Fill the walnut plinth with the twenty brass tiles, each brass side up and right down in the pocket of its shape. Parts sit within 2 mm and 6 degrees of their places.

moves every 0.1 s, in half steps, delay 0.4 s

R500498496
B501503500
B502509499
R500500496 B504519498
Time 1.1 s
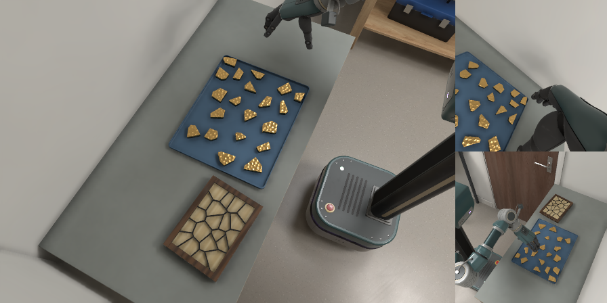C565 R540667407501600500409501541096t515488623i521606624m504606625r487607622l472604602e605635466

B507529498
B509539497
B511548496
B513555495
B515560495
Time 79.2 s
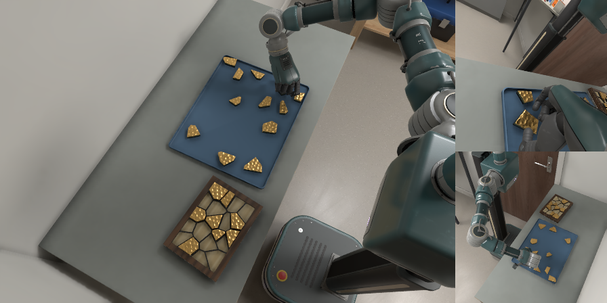C565 R547725408500600499545499411019t517523607i517571607m506544575r490540566l479539559e602643412

Rt501502498i501496498m500500498r500500499l500500499
R500500498t501504498i501495498m500500497r500501498l500500498
Ri501496499m500500497r500500497
Ri501495499m500500497l500501498
Rt500505498i501494498m500500497r500500498l500501498
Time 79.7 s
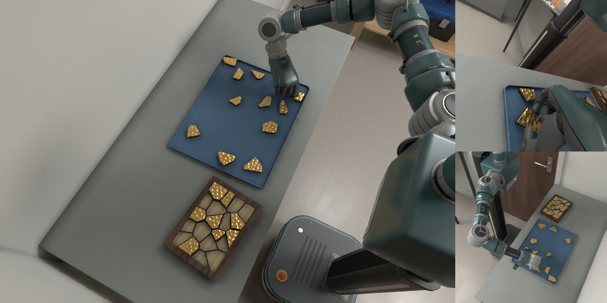C565 R547726408500600500545499411015t517525606i517566608m507544574r490540565l479539559e602643412

R500496498r500501498
R502492498
R502486496t500507498i501492497m500500498r500501498l501500498
R500478494500502500500t500508497i501491496
R493470488500508500500
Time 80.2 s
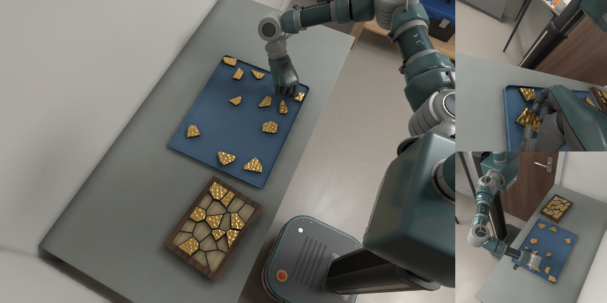C565 R547726408500600500545499411014t518526606i518567608m507544569r490541562l478540556e602643412

R481466479500518500500t501510496i502490496m500500498r499501498l500501499
R468464463500532502500e504486502
R454464444500546500500t500511495i502488495m500500498l500501498
R441470421502564500500
R432478405500578500500t500512495i502487494m500501498r500500498
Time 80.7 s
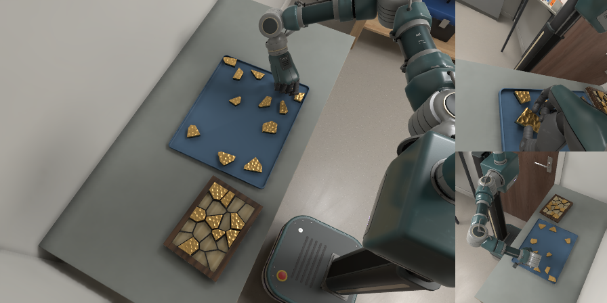C565 R545721406500600499540499408014t518526607i517566608m507544567r490542559l479540554e604642412

R429486393500586502500e516496501
R433494391500588502500t501513495r500501498l500500499
R442498395500582502500
R454500404500574502500
R462498414500566502500
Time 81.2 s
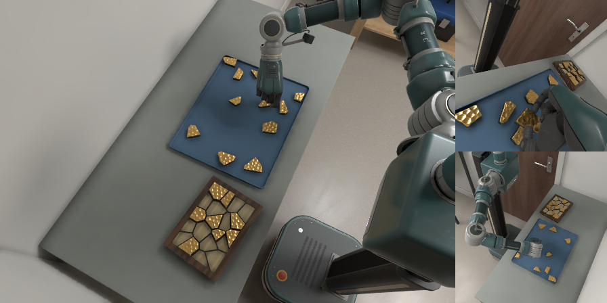C565 R530714386501600500484500401015t517526607i517566608m507545564r490542557l478541552e606639412

R471498425500556502500e472460499
R477498433500548502500e462464496
R481498439500544502500e466486497
R485500437500544500500e470518499
R485498433500546500500e468538501
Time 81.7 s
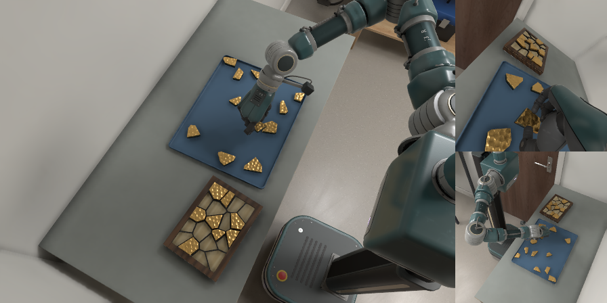C565 R519714364501600500430501429015t517526607i517566608m507545564r490543556l478541551e603636412

R483500429500550502500
R483498429500552502500
R483498419500558502500e417564478
R482498401500570500500e376574459
R485500385500580500500e337576429
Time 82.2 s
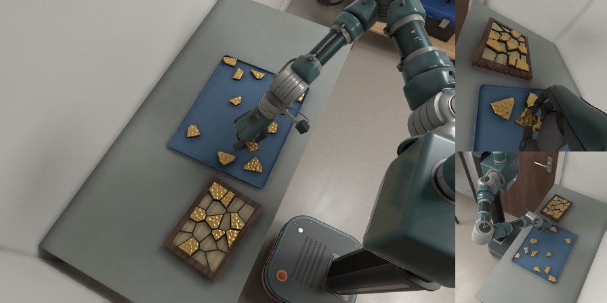C565 R515714348502600500408501461015t517526607i517566608m507545564r490543556l478541551e593639411

R489500375500584502500e317574390
R495504378502582502500e330576366
R503506394502570500500e362554364
R506508418502554500500e399520386
R506510444502536500500e433496419
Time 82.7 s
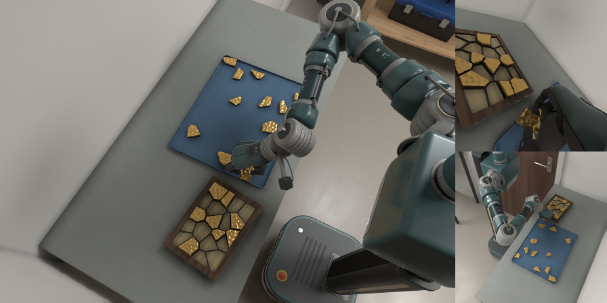C565 R511715323501600499402502521015t517526607i517566608m507545564r490543556l478541551e559656397

R505508466502522500500e458486448
R503506484
R500502494500504498500
hold
R502498500500500500500
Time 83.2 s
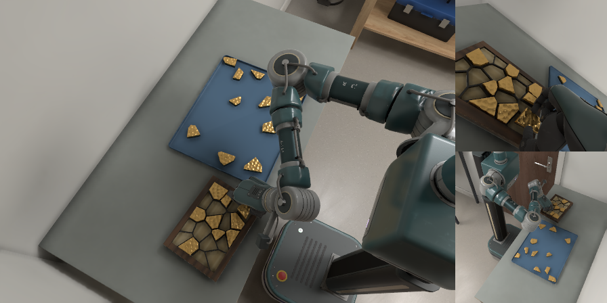C565 R512717305500600500420500560015t517526607i517566608m507545564r490543556l478541551e536662371

R502500500
R502506500500500500500
R502514500
R502516500
R502514498
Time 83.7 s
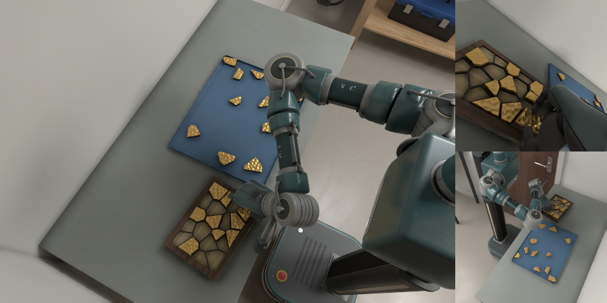C565 R512717304501600500421501561015t517526607i517566608m507545564r490543556l478541551e535662371

R502512496
R500510496
R500508498
hold
hold
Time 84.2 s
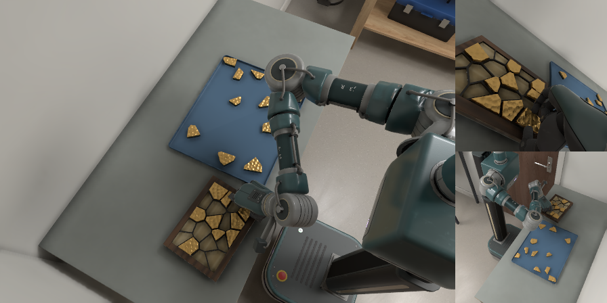C565 R512720305501600500421501561015t517526607i517566608m507545564r490543556l478541551e536664371

Rt500514494m500500499l500501500
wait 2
Rt500508497i501492497
R500496498t500501500i500498500
R500488498t500499500i500501500
R500480500t500498500i500502500
R494474504t500497500i500503500
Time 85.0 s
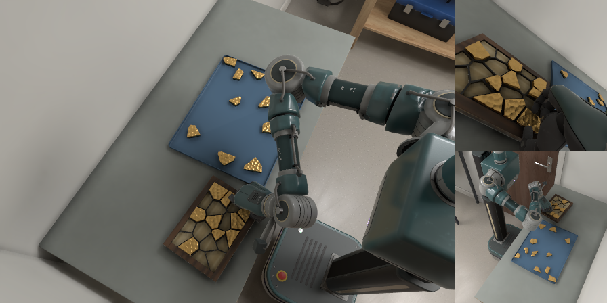C565 R512721304501600499421501561015t518526607i517566608m507545563r490543556l478542551e536664371

R485474511500498500500t500498499i500504499m500499505r500498503l500500502
R471484523500496500500m500498507r500499503l501498505e509470526
R458494534500494500500t499499499m500498508r500498507l501496505
R452500542500494500500t499494500i499507500m500500506r500500504l501498505
R454502540500494500500t498494500m500501504r500500504l500500503
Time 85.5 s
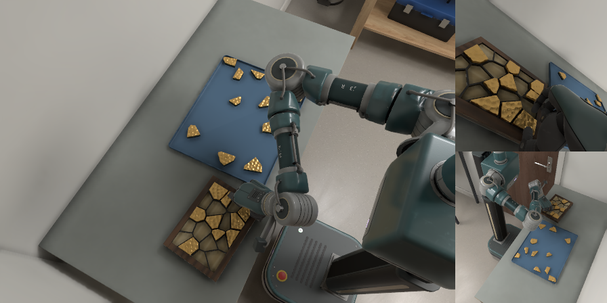C565 R511717305501600500421501561018t518523607i517568608m507545563r490543556l478542551e536662372

R463502530500496502500t499495500r500500502l501500502
R475502519500496502500r500500502l501500502
Rm500500501
R498500502r500499501
Rr500499501
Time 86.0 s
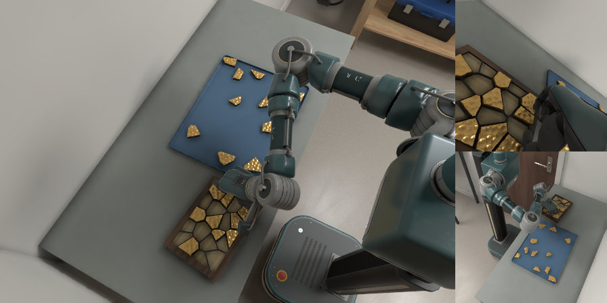C565 R500717315501600499418502557027t516518607i516576608m507544573r490541563l478539558e540657380

hold
R502502496
R502508496
R502516496e498502496
R502518496
R500514498
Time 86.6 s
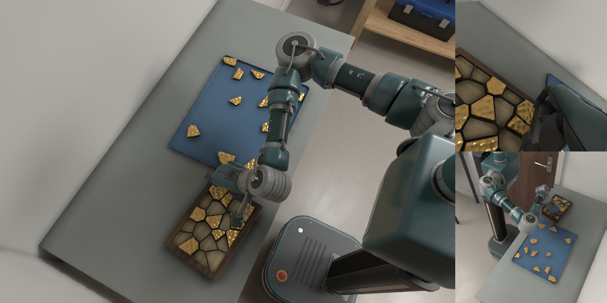C565 R498717317501600499417501556029t516517607i516577608m507544574r490540566l479539560e541656382

hold
R498502502
R496500502
R494498502i499501500
R496494500
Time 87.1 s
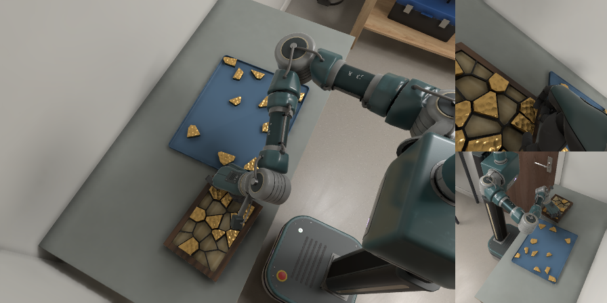C565 R498720317501600499417501556029t516517607i516577607m507544574r490540566l479539560e541657381

R498490498
R502482498
R502476498
R500478498502500500500
R500484496
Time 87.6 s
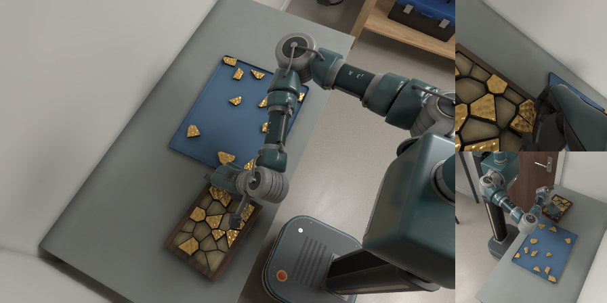C565 R497719317501600499417501556029t516516607i516577607m507544574r490540566l479539560e542657381

R500490496
hold
hold
R502500498
R502498498500498500500t500498502i500502502
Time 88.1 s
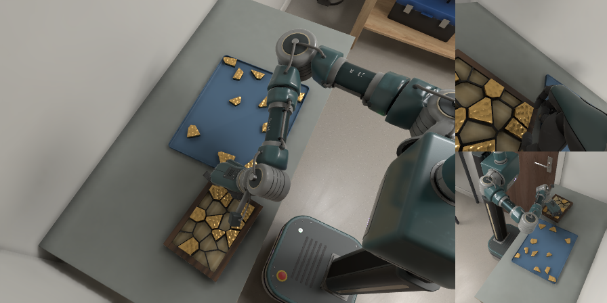C565 R497715317501600500417501556029t516516607i516577607m507544574r490540566l479539560e541655382

R508492506498492500500
R515488519498484502500
R526490539494470504500e565474569
R540496558492454504500
R553498580488438503500
R562500591488426501500
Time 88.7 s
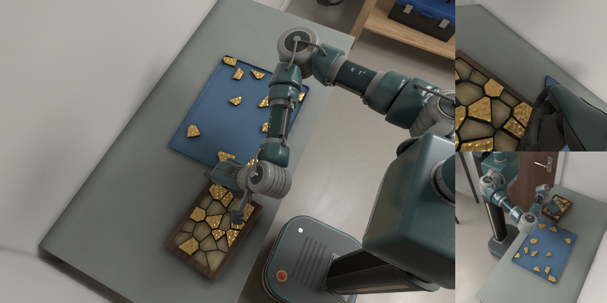C565 R498714319500600499414501552032t516515609i516579609m507544574r490540566l479539560e544653385

R558498585488430501500e683454576
R549498570488440499500e646448544
R541500560488446499500
R536500558490450498500
R534500554492456498500e566458505
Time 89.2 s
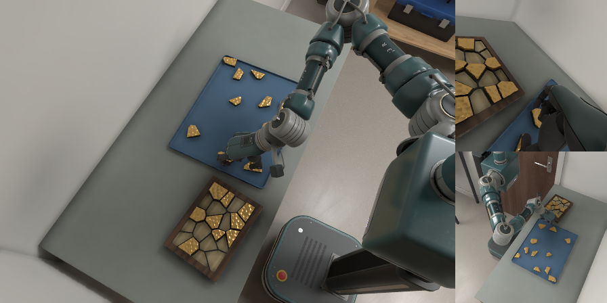C565 R511713338501599490400501502032t516514609i516579609m507544574r490540566l479539560e581645409

R530498549492460498500e552474502
R528498547492460498500e550504502
R530500545492460498500e542526500
R538502556492450494500
R547500566492440492500
